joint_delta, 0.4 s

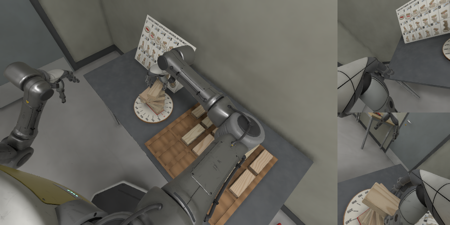R joints 62 38 -58 93 89 -62 -29, 654 -32 942, -1 0 -100, 5 100 0, 45, tips 13 19 134, 25 80 135, 7 81 135, -11 47 60. L joints 6 23 -6 140 7 -109 33, 476 337 949, -1 0 -100, -97 -26 1, 104, tips 9 10 133, 25 -112 135, 6 -113 135, -11 -113 131. Torso joints 768. Base. Camera 175 -276 1587, 48 19 -86, 37 -93 1

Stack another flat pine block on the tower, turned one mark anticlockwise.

R523429493416511492442485t501522496i499491499m499490497r500499500 L500500501501501500500500 B500500500
